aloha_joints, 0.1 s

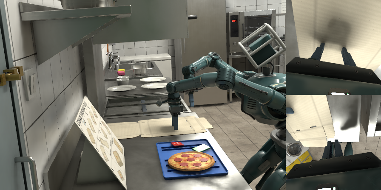R joints 136 51 -125 112 -49 67 47, 405 -165 66, 0 36 -93, -1 -93 -36, 10. L joints 119 8 -126 69 -51 75 47, 540 51 15, 1 0 -100, 0 -100 0, 56. Torso joints 249. Base. Camera 767 1796 575, -4 -98 -21, -100 5 -7
[2.086, 0.136, -2.191, 1.210, -0.889, 1.307, 0.820, 0.51, 2.378, 0.896, -2.189, 1.958, -0.857, 1.172, 0.826, 0.10, 0.249, 0.000, 0.000, 0.000]

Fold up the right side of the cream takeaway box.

[2.077, 0.140, -2.196, 1.218, -0.887, 1.299, 0.837, 0.51, 2.388, 0.959, -2.193, 2.013, -0.860, 1.164, 0.829, 0.11, 0.249, 0.000, 0.000, 0.000]
